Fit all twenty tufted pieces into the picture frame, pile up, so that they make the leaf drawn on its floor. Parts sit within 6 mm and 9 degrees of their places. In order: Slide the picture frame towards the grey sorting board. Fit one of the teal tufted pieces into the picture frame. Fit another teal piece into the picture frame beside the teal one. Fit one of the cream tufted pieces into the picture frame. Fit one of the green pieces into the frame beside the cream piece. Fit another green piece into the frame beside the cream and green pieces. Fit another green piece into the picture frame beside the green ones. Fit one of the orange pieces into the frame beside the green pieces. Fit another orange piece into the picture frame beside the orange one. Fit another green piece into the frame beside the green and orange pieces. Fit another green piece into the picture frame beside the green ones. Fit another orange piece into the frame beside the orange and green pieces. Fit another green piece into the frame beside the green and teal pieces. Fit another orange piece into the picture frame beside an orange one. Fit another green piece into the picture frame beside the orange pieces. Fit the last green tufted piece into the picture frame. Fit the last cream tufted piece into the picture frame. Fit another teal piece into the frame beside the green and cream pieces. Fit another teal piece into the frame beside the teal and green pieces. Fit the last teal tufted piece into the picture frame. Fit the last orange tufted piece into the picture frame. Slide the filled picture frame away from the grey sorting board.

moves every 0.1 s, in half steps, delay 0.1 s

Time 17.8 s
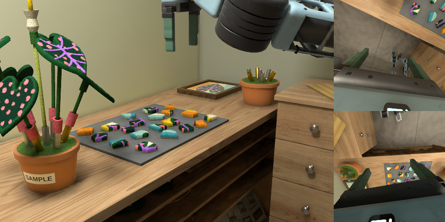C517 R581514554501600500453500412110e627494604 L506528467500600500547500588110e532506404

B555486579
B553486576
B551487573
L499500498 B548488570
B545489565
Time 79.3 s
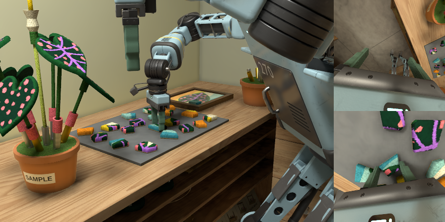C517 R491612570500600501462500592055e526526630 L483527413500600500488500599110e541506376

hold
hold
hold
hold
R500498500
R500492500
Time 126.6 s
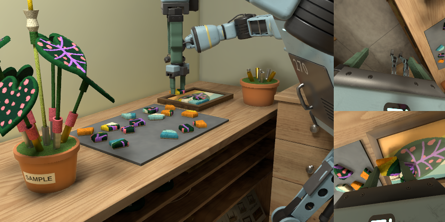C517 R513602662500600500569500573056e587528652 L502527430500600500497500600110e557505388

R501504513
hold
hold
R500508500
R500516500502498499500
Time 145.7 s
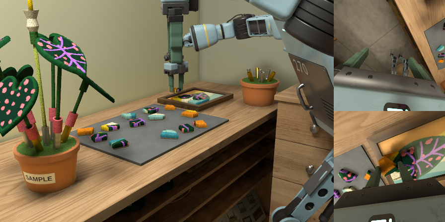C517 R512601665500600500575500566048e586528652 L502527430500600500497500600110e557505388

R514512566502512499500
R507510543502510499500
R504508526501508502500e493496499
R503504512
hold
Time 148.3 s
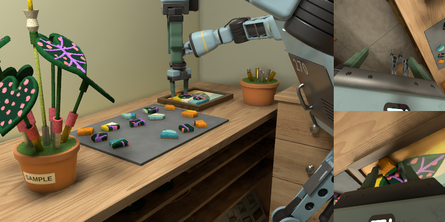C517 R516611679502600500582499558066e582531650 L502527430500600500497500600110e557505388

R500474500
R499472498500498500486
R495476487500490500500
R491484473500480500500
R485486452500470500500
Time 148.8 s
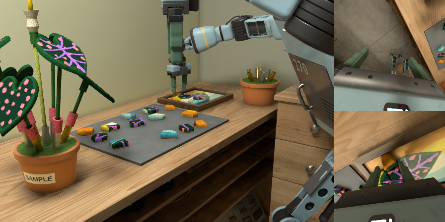C517 R515605678502600500579499562052e583529651 L502527430500600500497500600110e557505388

R479486433500464500500
R471488412500460500500
R468490399500458500500
R465496393499458503500
R467502397499460503500
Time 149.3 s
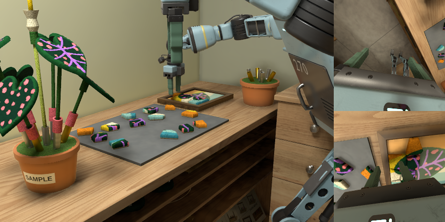C517 R508602656501600501552499585052e583528651 L502527430500600500497500600110e557505388

R473508412498460501500e467502488
R479510433500462500500
R486508454500470500500
R493508473500480500500
R497506486498490501500
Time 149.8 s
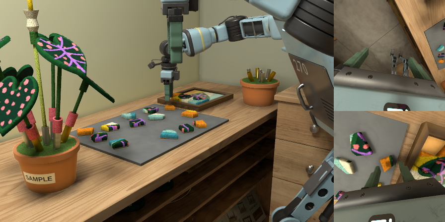C517 R502604638500600501522499598052e576529648 L502527430500600500497500600110e557505388

hold
hold
hold
R503514501499500498500
R503530501
R502538499
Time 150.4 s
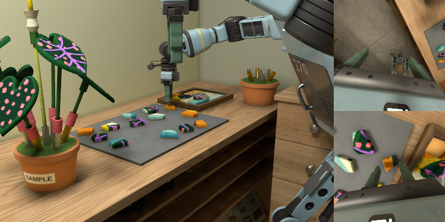C517 R502605637500600500519500598052e575530648 L502527430500600500497500600110e557505388

R500534500
R500526500
R500516500
R502508499
R500502500
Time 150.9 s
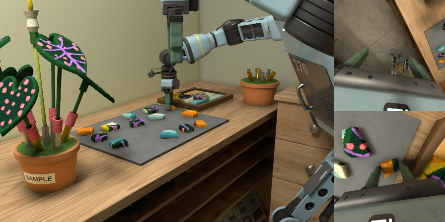C517 R502613637501600500519500598052e574533647 L502527430500600500497500600110e557505388

hold
R500500500502500499485
R500500500
R500500500500500500500
hold
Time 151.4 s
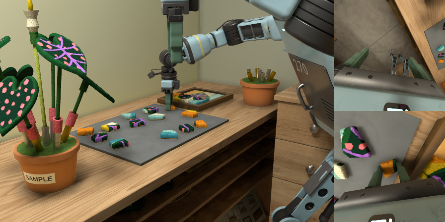C517 R503613636501600500519499598039e574533647 L502527430500600500497500600110e557505388

hold
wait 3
R500498500
R500490500
R500482500
R500474500
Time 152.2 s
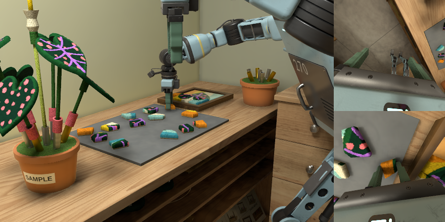C517 R502612637501600500519500598039e574533647 L502527430500600500497500600110e557505388

R500470500
R500472500
R500480500
R499488498
hold
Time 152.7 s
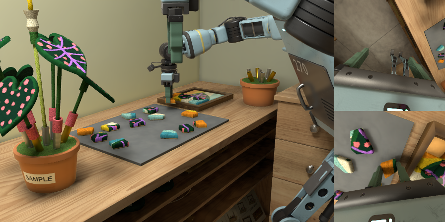C517 R502606637501600500519500598039e575531648 L502527430500600500497500600110e557505388

R500500500
hold
R501500502500502500500
R502498506500512500500
R505496513500524500500
R507492523500536500500
R511490532500546500500
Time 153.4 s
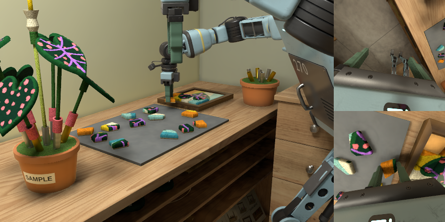C517 R503605638501600500528500596039e576530648 L502527430500600500497500600110e557505388

R514490540500552500500
R517490547500552500500
R518490551500550500500
R518490551500550500500
R518492551500550500500
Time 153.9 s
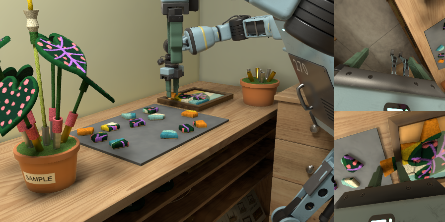C517 R506602647501600500564499577039e581529650 L502527430500600500497500600110e557505388

R518494551500550500500
R518496551500550500500
R518498551500552500500
R519498553500552500500
R519500553500550500500
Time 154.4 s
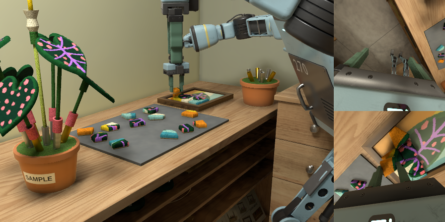C517 R511601661501600500592500539039e586528652 L502527430500600500497500600110e557505388

R518502551500550500500
R518502551500550500500
R518504551500550500500
R518506551500550500500
R518508549501550502500
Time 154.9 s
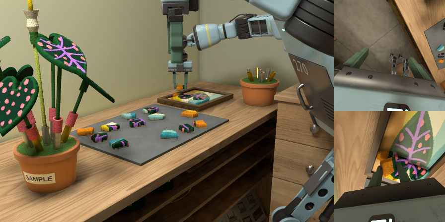C517 R517601675500600500600500492039e588528653 L502527430500600500497500600110e557505388

R517508547503550501500e500496500
R517508541502550499500e493496499
R511506532500546500500
R508506520498536501500
R505506513500524500500
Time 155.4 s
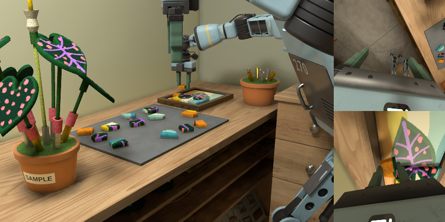C517 R521603688500600500583500444039e587528652 L502527430500600500497500600110e557505388

R502502506500514500500
hold
hold
R498500496
R497504493501500497500
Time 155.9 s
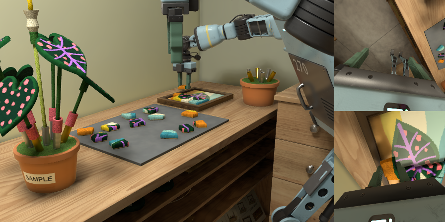C517 R522604689500600500575500434039e586528652 L502527430500600500497500600110e557505388

R494508491
R495512493499502498500
R499518498
R502522499501500502500
R502522499507500508500
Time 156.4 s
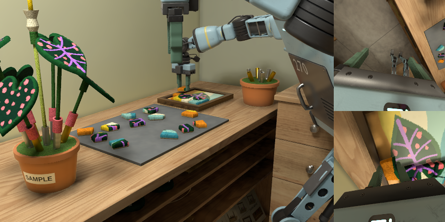C517 R521606688501600500575499434039e585529651 L502527430500600500497500600110e557505388

R500518500512500514500
R495510498512500513500
R490504496
R487502494501500502500
R490502497501500502509
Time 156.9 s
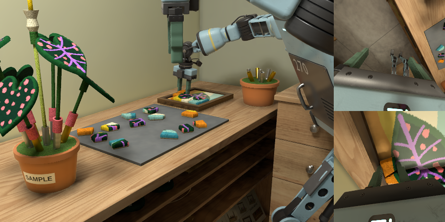C517 R520610687493600507575510434039e589529653 L502527430500600500497500600110e557505388

hold
hold
hold
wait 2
R503496503
R505490507
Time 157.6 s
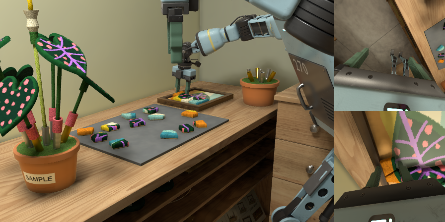C517 R519610687493599508574511434048e589529653 L502527430500600500497500600110e557505388

R504476505
R502466499500498500517
R500470489499486498500
R499482477499474498500
R498486458499460498500
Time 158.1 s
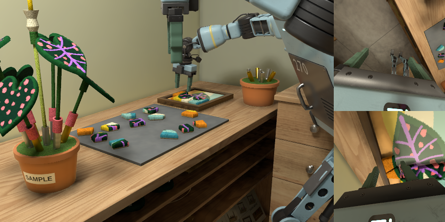C517 R520604687493599507577510437065e591527654 L502527430500600500497500600110e557505388

R497486441499450498500
R496482422499446498500
R497482408499446498500
R498484404499446498500
R497486402499444498500
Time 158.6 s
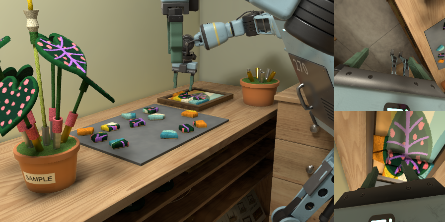C517 R519601672492600504596509472065e597524655 L502527430500600500497500600110e557505388

R497488402498444496500
R498490404498446496500
R498492404499446498500
R497494402499446498500
R499496401499446498500
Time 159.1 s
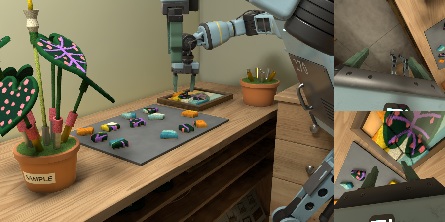C517 R519597644494600499596506527065e596524655 L502527430500600500497500600110e557505388

R499498401501446497500
R497500402501446497500e459504491
R498502404501446497500
R496502405502446499500
R500508403501446497500
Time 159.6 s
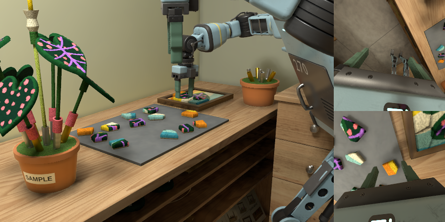C517 R518596617497600498570504571065e587526652 L502528430500600500497500600110e557505388

R500508405501446497500
R498510404502446499500
R498512404502446499500
R498514404502444499500
R497514408500446500500e439514460
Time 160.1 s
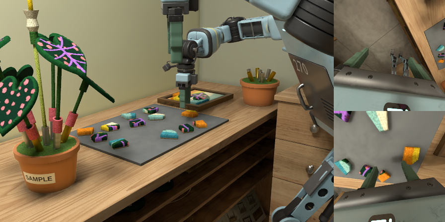C517 R517599594499600498532502595065e571531646 L502527430500600500497500600110e557505388

R497516413500446500500e439512456
R498516425502448499500
R499514440502452499500
R499512460501462502500
R499508477501472502500
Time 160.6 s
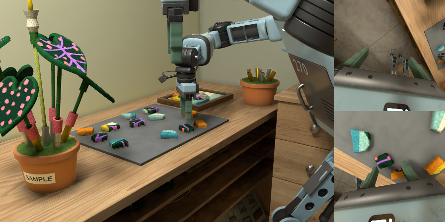C517 R517603570501600500478500597065e556535634 L502527430500600500497500600110e557506388

R501504491500486500500
R499502498500496500500
R500500500
hold
R500502500
R498514501
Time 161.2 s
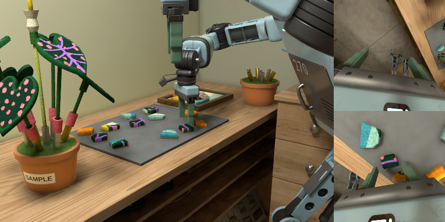C517 R517604567500600500465500594065e554536632 L502527430500600500497500600110e557505388

R499528503
R501536502
R500536500
R500526500
R500516500
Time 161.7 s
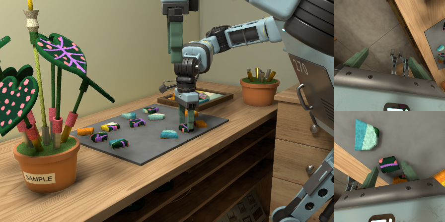C517 R516610567500600500465500594065e555539632 L502527430500600500497500600110e557506388

hold
R500502500
R500500500502500499485
hold
R500500500500500500500
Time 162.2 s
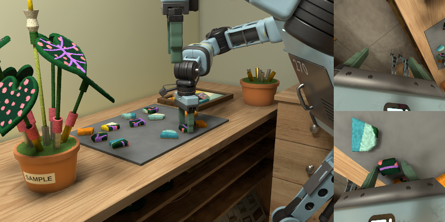C517 R516613567500600500465500594065e554540631 L502527430500600500497500600110e557506388

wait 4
R500500500500500500497
hold
hold
R500498500
R500492500
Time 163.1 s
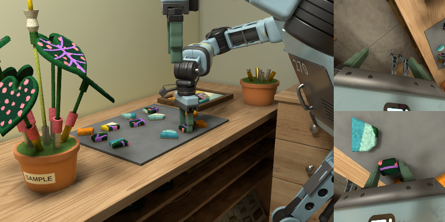C517 R516613567500600501465499594053e554540631 L502527430500600500497500600110e557506388

R500482500
R500474500
R500470500e497480503
R500472500
R500478500
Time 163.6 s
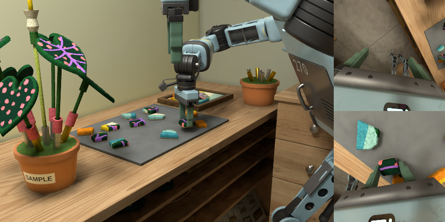C517 R516608567500600501465499594053e554538632 L502527430500600500497500600110e557506388

R500488500
hold
hold
R502496510500514500500
R503492523500528500500
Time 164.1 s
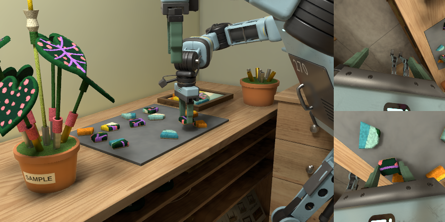C517 R516605567500600501466499594053e554536632 L502527430500600500497500600110e557506388

R506488541500540500500
R507484555500550500500
R508482572499556498500
R509482585499556498500
R511482591500554500500
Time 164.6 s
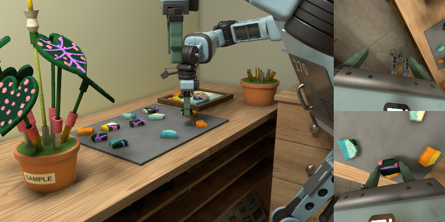C517 R518601582501600500509500600053e563534640 L502527430500600500497500600110e557506388

R513484590500554500500
R511488591500556500500
R511490591500556500500
R510490593500554500500
R512492592502554499500
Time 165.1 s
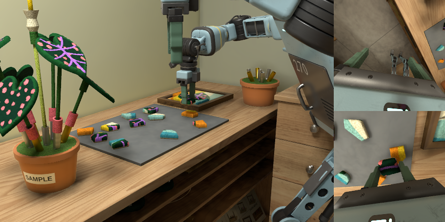C517 R521597606500600500557500582053e581529650 L502527430500600500497500600110e557506388

R511496591502554499500
R511498591500554500500
R512498592500556500500
R512500592500556500500
R509504591500554500500
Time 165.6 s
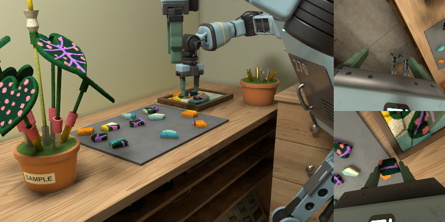C517 R525596631501600500590499543053e594525654 L502527430500600500497500600110e557506388

R510506593501554502500
R512506592503556501500
R513508590500556500500
R511510591500554500500
R511512591500554500500
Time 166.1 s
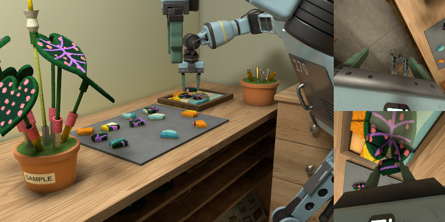C517 R528598655500600500600500493053e601523656 L502527430500600500497500600110e557506388

R511516591500556500500
R511516586500556500500
R509516570500552500500
R505514554502548499500
R504512535502538499500
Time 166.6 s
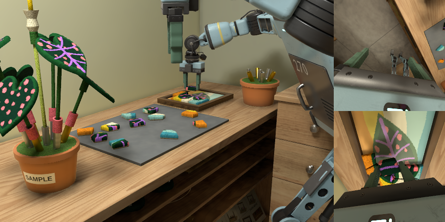C517 R530602677500600499584500445053e601523655 L502527430500600500497500600110e557506388

R503508523500528500500
R502504510500516500500
hold
hold
R500500500
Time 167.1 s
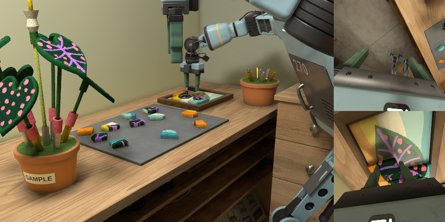C517 R531604681500600500572500431053e599525655 L502527430500600500497500600110e557506388

hold
R500504500
R499510498500498500500
R499518498
R500520500
R502518499506500504500
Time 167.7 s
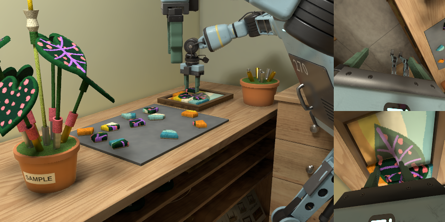C517 R531606681500600500573500432053e598525655 L502527430500600500497500600110e557506388

R502512499514500514500
R504506498519500520500
R501504497520500522500
R498504496516500517500
R492502497509500511500
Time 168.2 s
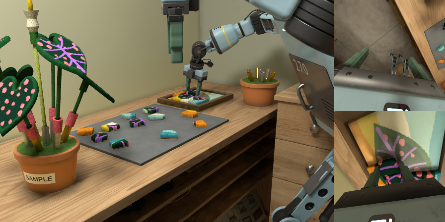C517 R531609681488598513572517433053e605522656 L502527430500600500497500600110e557506388

R491500499
R491500499
R494500500500500500517
hold
R500500500
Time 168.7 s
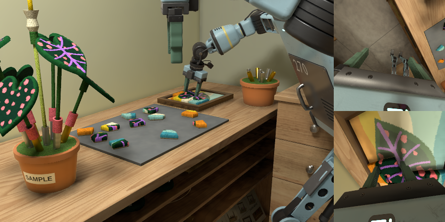C517 R529609680483597517571524434066e606521656 L502527430500600500497500600110e557506388

hold
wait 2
R500492500
R500484500
R500476500
R499472498500498500500
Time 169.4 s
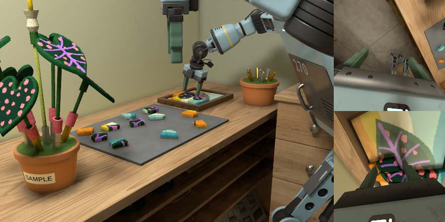C517 R529607680483597517571524434070e607521656 L502527430500600500497500600110e557506388

R493474488499494498500
R483482474499488498500
R470486454497482497500
R461484436496478495500
R449482417496476495500
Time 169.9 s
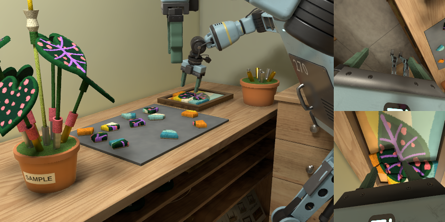C517 R526602675483598514577522440070e606521656 L502527430500600500497500600110e557506388

R441482403496476495500
R437482398497476493500
R436486396497476493500
R436490396498476494500
R435494397498474494500e426524476
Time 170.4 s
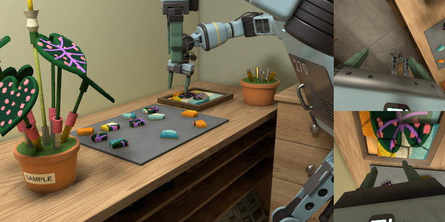C517 R511597650486599507589515458070e593527654 L502527430500600500497500600110e557506388

R437498398498476494500e419520470
R436500396498476494500
R437504398498476494500
R437508398498476494500
R437512398500476494500
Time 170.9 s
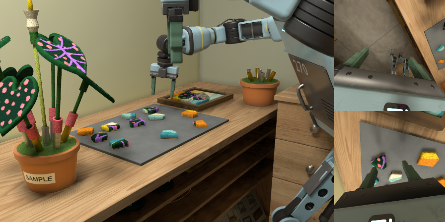C517 R493597622490600503597510479070e571533645 L502527430500600500497500600110e557506388

R437514398500474494500
R440518401500474494500
R443520407500476494500
R452520420500478494500
R462518438500478496500
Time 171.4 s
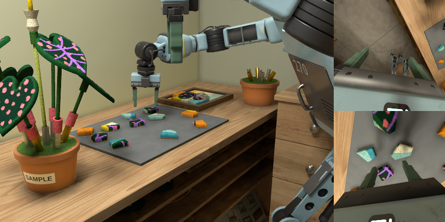C517 R477601596497600500600503502070e549539626 L502527430500600500497500600110e557506388

R475514459501482497500
R486510476499488498500
R494506490
R497502497500498500500
hold
